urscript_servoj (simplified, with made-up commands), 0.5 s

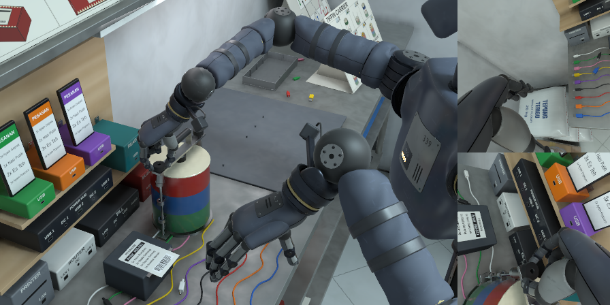R joints 100 41 -104 93 68 -63 48, 633 -196 225, -4 -13 -99, 99 16 -6, 12, tips 15 28 123, 16 65 125, 7 45 63, -10 43 56, -22 42 51. L joints 77 61 -43 123 72 -103 50, 476 270 374, 0 0 -100, -100 0 0, 96, tips 15 12 123, 21 -106 124, 4 -106 125, -13 -107 122, -28 -104 102. Torso joints 780. Base. Camera 574 861 973, -8 -82 -56, -100 8 2
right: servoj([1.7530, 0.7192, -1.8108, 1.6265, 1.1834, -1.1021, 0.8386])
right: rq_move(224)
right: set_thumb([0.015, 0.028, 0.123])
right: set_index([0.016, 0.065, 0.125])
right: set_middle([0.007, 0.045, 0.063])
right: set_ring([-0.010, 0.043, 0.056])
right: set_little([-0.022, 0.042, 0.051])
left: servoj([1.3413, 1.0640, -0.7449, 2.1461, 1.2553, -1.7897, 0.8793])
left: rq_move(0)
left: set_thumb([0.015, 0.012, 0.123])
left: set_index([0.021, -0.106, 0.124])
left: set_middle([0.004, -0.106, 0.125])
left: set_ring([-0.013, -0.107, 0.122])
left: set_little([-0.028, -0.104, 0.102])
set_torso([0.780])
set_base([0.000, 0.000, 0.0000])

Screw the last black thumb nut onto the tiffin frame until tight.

right: servoj([1.7549, 0.6405, -1.8332, 1.6352, 1.0581, -1.2947, 1.2438])
right: rq_move(255)
right: set_thumb([0.017, 0.039, 0.121])
right: set_index([0.017, 0.051, 0.121])
left: servoj([1.3260, 1.0598, -0.7303, 2.1488, 1.2485, -1.7949, 0.8776])
set_torso([0.781])
set_base([0.000, 0.000, 0.0001])
